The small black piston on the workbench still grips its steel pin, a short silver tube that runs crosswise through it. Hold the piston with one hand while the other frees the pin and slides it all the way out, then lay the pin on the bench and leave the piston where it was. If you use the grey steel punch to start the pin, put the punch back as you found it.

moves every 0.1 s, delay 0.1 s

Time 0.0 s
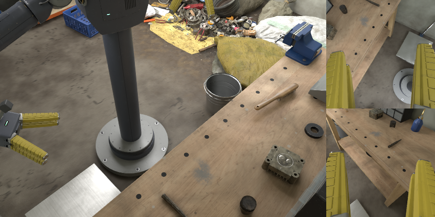C549 R421674372593536500500500400110e320665444 L525635477485570431402498519110e605631550

hold
Re499495500
Re497488499
Re496484499
Re496484499
Re496484499
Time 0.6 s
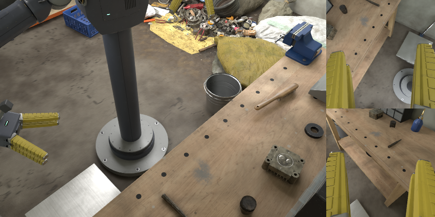C549 R421674372593536500500500400110e319661444 L525635477485570431402498519110e605631550

Re497485499
Re498487499
Re498488499
Re499488499
Re499489499
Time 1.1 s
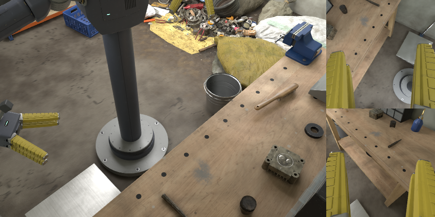C549 R421674372593536500500500400110e317653444 L525635477485570431402498519110e605631550

Re499490499
Re499490499
hold
Re500491499
hold
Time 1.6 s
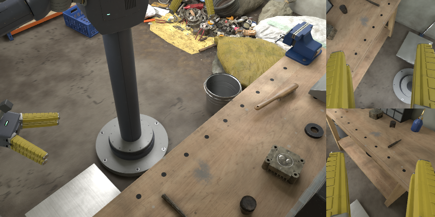C549 R421673372593536500500500400110e317648443 L525635477485570431402498519110e605631550

Re500491499
hold
Re500491499
hold
Re500491499
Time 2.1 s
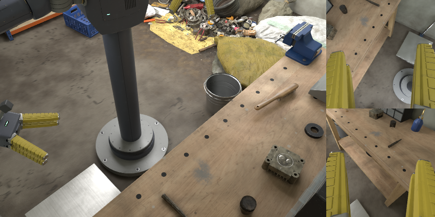C549 R421674372593536500500500400110e317644443 L525635477485570431402498519110e605631550

hold
Re500492499
hold
Re501492499
hold
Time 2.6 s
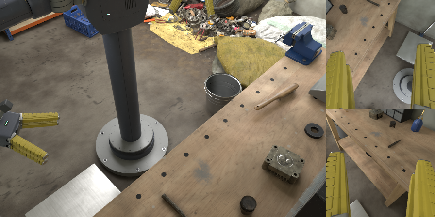C549 R421674372593536500500500400110e317641442 L525635477485570431402498519110e605631550

R500499500500500500460e501492499
R505503499500501500460
R512504497499503500460
R524511495498505501500
R536516492497509501500
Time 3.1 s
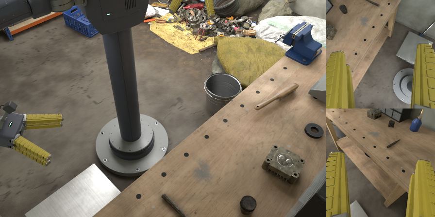C549 R424675371593536497497499400107e318638441 L525635477485570431402498519110e605631550

R546520490496511501460
R550522488496512501460
R550522488496513501463
R551522488495513501500
R551523488495513501500
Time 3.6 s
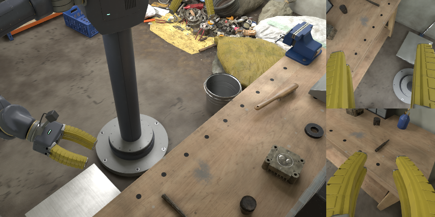C549 R448686366590537477478493403043e328640432 L525635477485571431402498519110e605631550

R551523488495513500500
R551522488495513501500e550494471
R551522488496512501500e555495472
R550524488496513501500e559499475
R550523488496513500500e561506478
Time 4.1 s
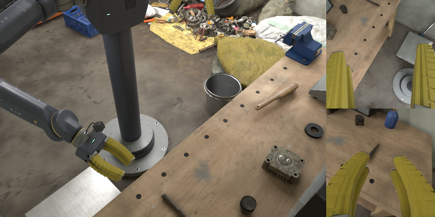C549 R475697360582536456458485410041e352639418 L525635477485571431402498519110e605631550

R547525488499514499500e559513483
R544529488503514497500e557522488
R540531488506515495500
R536532489508515493500
R529527491507512494500
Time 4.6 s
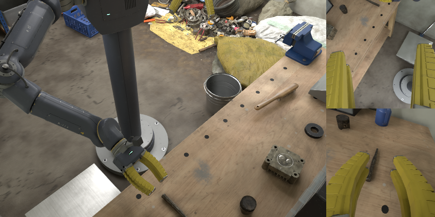C549 R498712354571534438437491423041e381648410 L525635477485571431402498519110e605631550

R520520494505509495500
R511511496503506497500
hold
hold
hold
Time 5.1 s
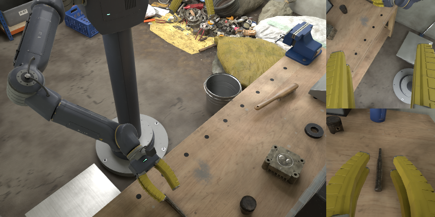C549 R506719352566534433428500430041e394657410 L525635477485570431402498519110e605631550

R500501499
R502505498
R504510496
R506516494
R507521492
R506520494
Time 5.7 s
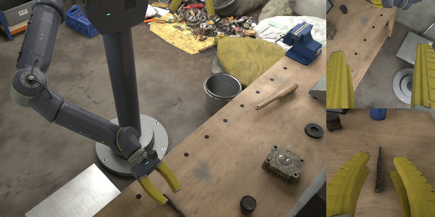C549 R507723350566534433428500430041e396660411 L525635477485570431402498519110e605631550

R504517496
R501510498
R500506500
R500502500
hold
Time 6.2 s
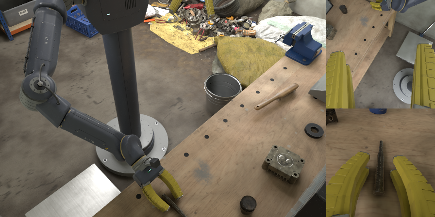C549 R509730348566534433428500430041e400666412 L525635477485570431402498519110e605631550

hold
R500502500500500500490
R500502500500500500490
R500502500500500500490
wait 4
R500502500500500500490
R500502501500500500490
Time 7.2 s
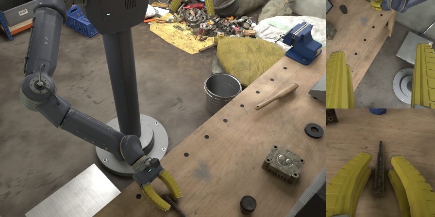C549 R509730348566534433428500430031e400666412 L525635477485570431402498519110e605631550

R500502501500500500490
R500502500501499501490
R500502500501499501490
R500502500500500500483
hold
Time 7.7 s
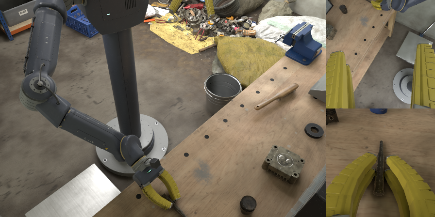C549 R509730348566534433429500430015e400666412 L525635477485570431402498519110e605631550

hold
hold
hold
hold
R501499500
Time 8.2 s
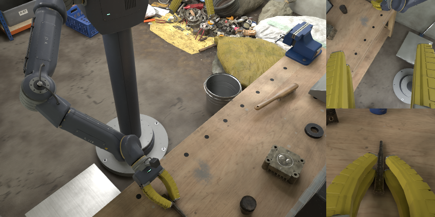C549 R509730348566534433429500430013e400666412 L525635477485570431402498519110e605631550

R503495500
R511489499500498500500
R519485497500497500500
R530488493500495500500
R539495491500492500500
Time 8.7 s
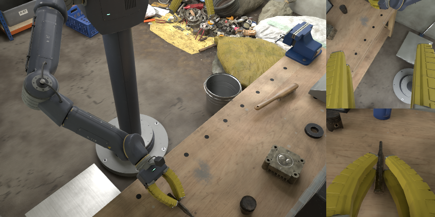C549 R515726347568534435431500428011e403664412 L525635477485570431402498519110e605631550

R545498491500491500500
R546499491500491500500
R544499491499491500500
R540499492499492500500
R535501495500493500500
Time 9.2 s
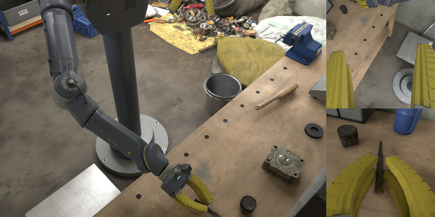C549 R538725342578534447444500417011e424669417 L525635477485571431402498518110e605631550

R533504499500494500500
R524509504
R515510508500499500500
R507506507
R502503504
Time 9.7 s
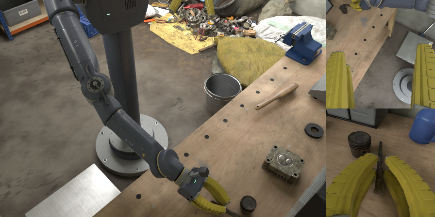C549 R551727344581535453450500413011e444679428 L525635477485571431402498519110e605631550

R501501502
R500500500
hold
hold
L500501500500500500470
R501500501500499499500 L503504497501498501500
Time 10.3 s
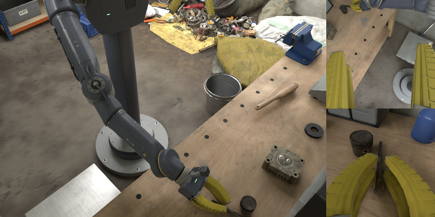C549 R551728344581535453450500413011e444680429 L525635477485570431402498519110e605631550

R501500503500498499500 L508508494502494502500
R502500506500496500500 L514514489503490503500
R503499507499495500500 L519519486504486505500
R505499510500494500500 L522523483505484506500
R506500512500494500500 L524524482506482506500
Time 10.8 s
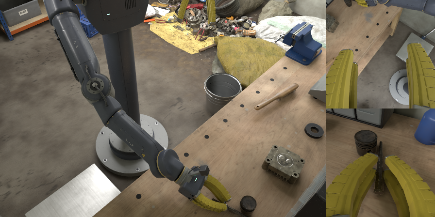C549 R552728346584534457455500411011e444681429 L530641473491573432400492505082e605634550

R506499513500493500500 L524525482506482506500
R507500513500493500500 L524524482505482505500
R507499513500493500500 L524525482505482505500
R506499514500493500500 L523524482506482506500
R504503514500493500500 L523525482506482506500
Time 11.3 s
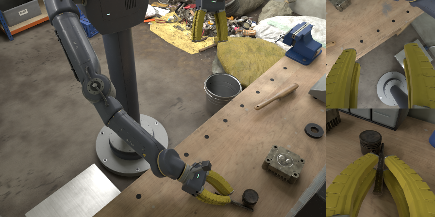C549 R556727353588534467465500406001e444681429 L543654464503579439406482472080e605640548

R505504514501493500500 L523525482505482506500
R505504515501493500500 L524525482505482506500
R505504515500493500500 L524524482506483506500
R505504516500493500500 L524524482506483505500
R504504515501493501500 L522524483505483505500
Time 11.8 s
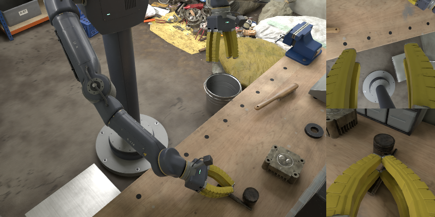C549 R558727360592534478477500403000e445681430 L556667454511586451422476442080e603646544

R503505513501494501500 L519521485504485504500
R502505510500496500500 L515516489503489504500
R501505507 L509509493502493502500
hold
R498505501501500501500
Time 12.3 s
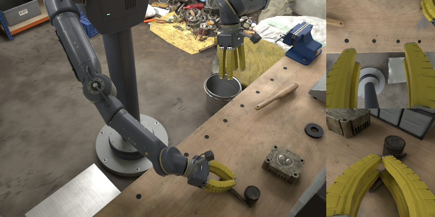C549 R560727365593533486485499401000e445681430 L565677448514591460440476424080e601649540

hold
hold
R500500500500500500500
hold
hold
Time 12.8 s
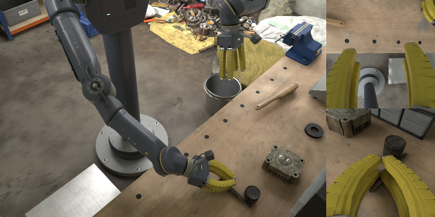C549 R560727365593534486486499401000e444681429 L565677447515591460440476424080e601649540

L500500500
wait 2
R498495500
R496490500
R491482500502500500500
R486478501506499500500
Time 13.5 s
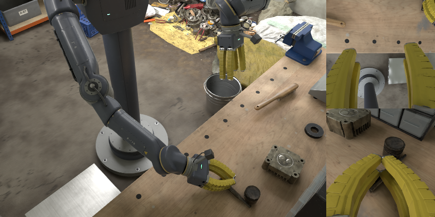C549 R559725365593534486485499401000e442680428 L565677447515591460440476424080e601649540

R480477502511499499500 L500501498
R476480503515498499500 L500503494499501499500e500496498
R473481503518498499500 L502509483497503497500e498496495
R472481503519498499500 L503514472495506494500
R472481503520498498500 L504520460494508492500e492507484
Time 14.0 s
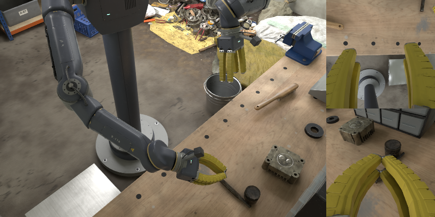C549 R549714366594535494487520403000e425673418 L565678444516590458438476425080e601648539

R472482503520497498500 L504524452492509491500e490509480
R472482502520497499500 L505525449491510490500
R472481502519497499540 L504526449491511490500
R472482503519498499540 L504526449491510490500e485518479
R472482503520498498540 L504526448490510490500e485513479
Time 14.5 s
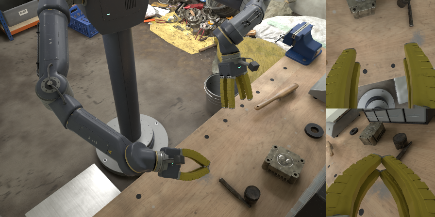C549 R534704368594532510491553415000e412667414 L567690420521581445423479440080e595655529

R472481503520497498540 L505525448490510490500
R472481503519497498540 L505525449491510490500
R472482502519498499540 L504525449491511489500
R472482503519498499540 L504526449490511489500
R472482503519497499540 L504527449490510490500
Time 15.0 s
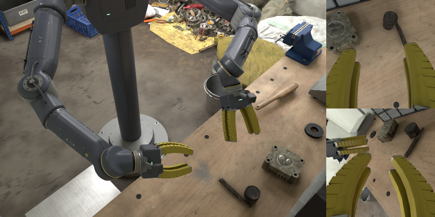C549 R519695369594524523494579439043e400664412 L570704393523567430410486458080e585664517

R472482503520497498540 L504526450490510490500
R473482502520498498540 L503523452491509490500
R473482502519498499500 L503521458492508491500
R472482503519498499500 L502515469494506494500
R472482503519498499500 L502510482496504497500
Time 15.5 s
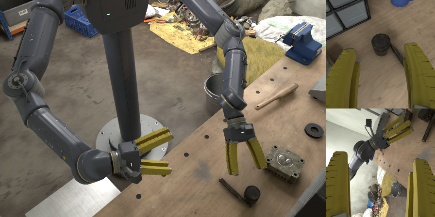C549 R505685370594512533498595470110e390662411 L572716368519552417403497476080e568675503

R475484503518498499500 L501504492
R479486502515498499500 L501502498499500499500
R486491501510498499500e492496500 L500500500
R492495500505499499500
hold
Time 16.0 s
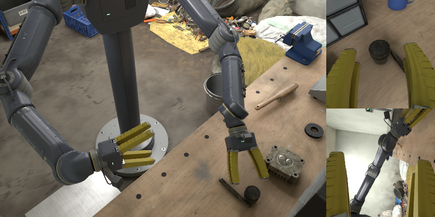C549 R493677371593501537499600499110e381660412 L573719363518549415402500479080e563676499

hold
hold
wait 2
L501501498499500500487
L502503495499499500500
L502506492498498499500
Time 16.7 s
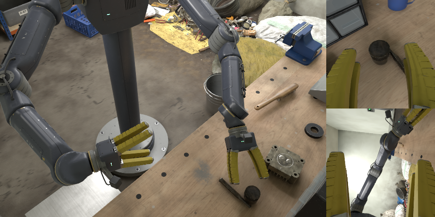C549 R492677371593500537500600500110e380660412 L573719363518548414402500479080e562676499

L503507489497498499500
L504509487496497499500
L505509487496497499500
L503509488497497499500
L503507490497498499500
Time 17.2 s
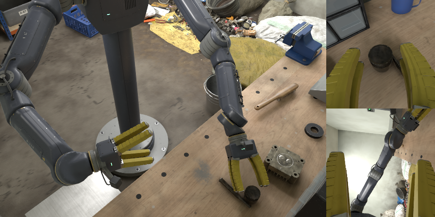C549 R492677371593500537500600500110e380660412 L575723357522544413403500475068e552678493

L502505491
L502503493499498500500
L502500495
L501500498
hold
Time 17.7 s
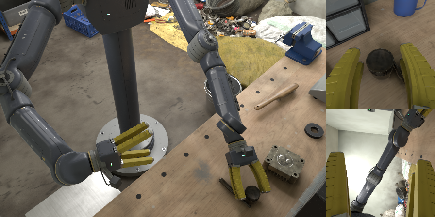C549 R492677371593500537500600500110e380660412 L576725353525541412404499473068e539675485

hold
hold
L500500500500500500477
hold
hold
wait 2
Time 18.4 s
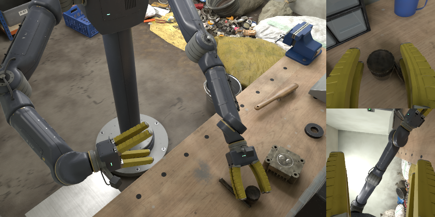C549 R492677371593500537500600500110e380660412 L576725353525541412404500472066e538675484

hold
hold
L500500500500500500495
hold
hold
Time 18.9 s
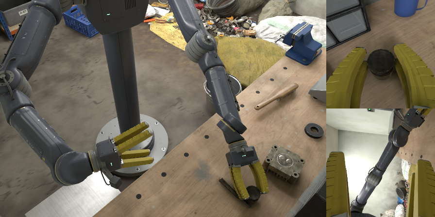C549 R492677371593500537500600500110e380660412 L576725353525541412404500472048e538675484

hold
L500498501
L498497505500502500500
L497495510500505500500
L496495517500509500500
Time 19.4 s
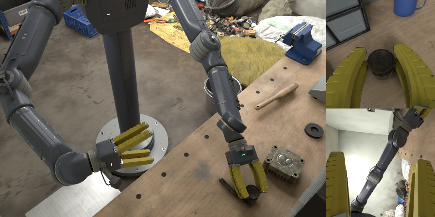C549 R492677371593500537500600500110e380660412 L575724355524541412404500474048e542676487

L493495522500512500500
L490498528500512500500e548504535
L487499531500511500500e544503536
L485500536500510501500
L484500539500510501500
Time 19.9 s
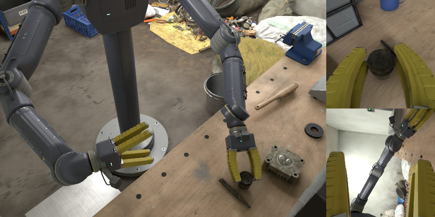C549 R492677371593500537500600500110e380660412 L571723367508541409400501491048e566681504

L484500541500509500500
L484499540500509500500
L483500540500508501500e526501536
L484500539500508501500e522502534
L485502536500508500500e517506532
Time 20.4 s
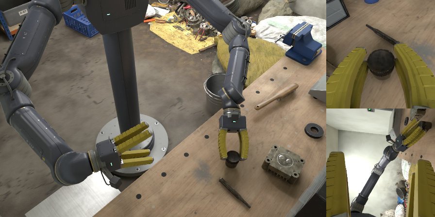C549 R492677371593500537500600500110e380660412 L563722388495541409400500505048e581684524

L488503531500507500500e511509528
L491504520500505501500
L495505510
R500500500 L498505504500501500500
L499503501
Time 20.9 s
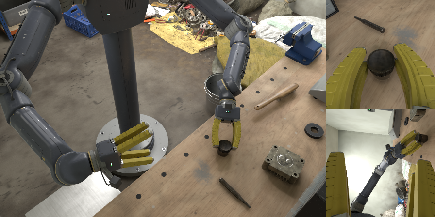C549 R492677371593500537500600500110e380660412 L558725400487541410401500513048e587688536

hold
hold
L500500500
hold
L500500500500500500532
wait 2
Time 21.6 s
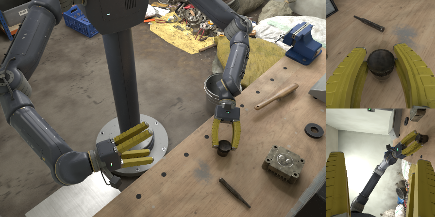C549 R492677371593500537500600500110e380660412 L558725400487541410401500514048e586688536

hold
hold
hold
hold
hold
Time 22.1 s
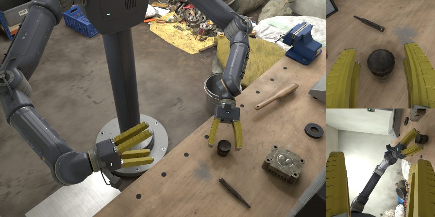C549 R492677371593500537500600500110e380660412 L558725400487541410401500514080e586688536

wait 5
L500497501501499500500
L500492502503498500500
L501486502507496500500
L501483502510494500500
L500486502511492502500
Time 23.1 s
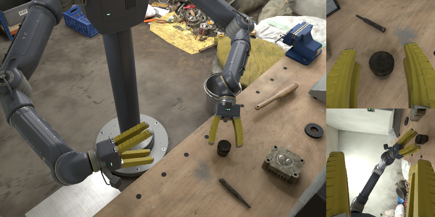C549 R492677371593500537500600500110e380660412 L558721401491547412400499509080e587686536

L500492502512490504500
L501497501513488506500
L501500500513487506500
L500501500513486506500
L500501499512486507500e494483479
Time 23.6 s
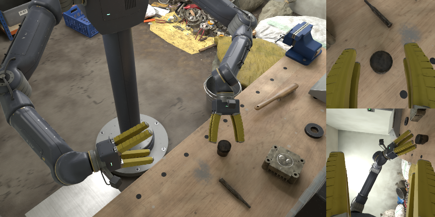C549 R492677371593500537500600500110e380660412 L559718401503565424401490488080e587678528

L500500500513486507500e494482479
L500500500513487507500
L500500500513487506500
L500501500513486506500
L500500500513486506500
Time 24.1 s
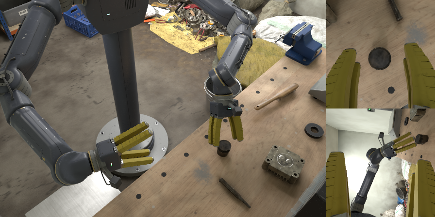C549 R492677371593500537500600500110e380660412 L559718401511581442409484462080e584670518

L500501500513487507500
L500500500512487507500
L500500500512486506500
L499500501513486506500
L499500500513487507500
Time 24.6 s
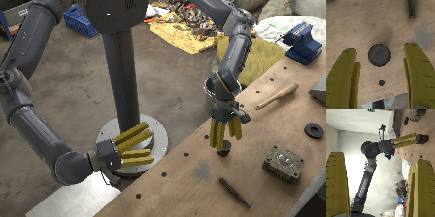C549 R492677371593500537500600500110e380660412 L559719402511593464424485437080e577663507

L500500500513487507500
L500500501512487506500
L499500501512486506500
L500500501512486506500
L499500499511489506500
